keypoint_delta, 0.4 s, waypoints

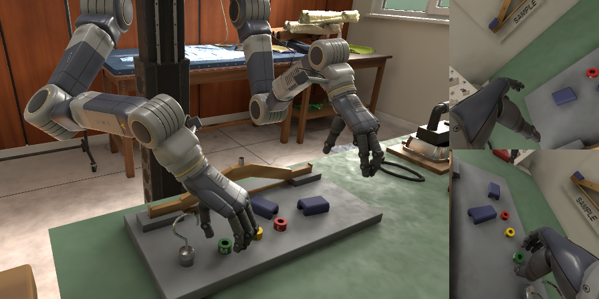R 14 397 499, 0 100 0, 97 0 -24, 40, tips 15 19 124, 21 75 125, 4 75 125, -12 75 122, -28 77 109. L 279 328 679, 0 100 0, -51 0 86, 96, tips 15 12 123, 23 -106 124, 6 -106 125, -10 -40 67, -21 -39 60. Base. Camera 455, 1 42 91, 100 -3 0

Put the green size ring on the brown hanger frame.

R503517499494500501503500498t500500500i500500500m500500500r500500500l500500500 L500500500500500500500500500t500500500i499500500m500500500r500500500l500500500 B500500500
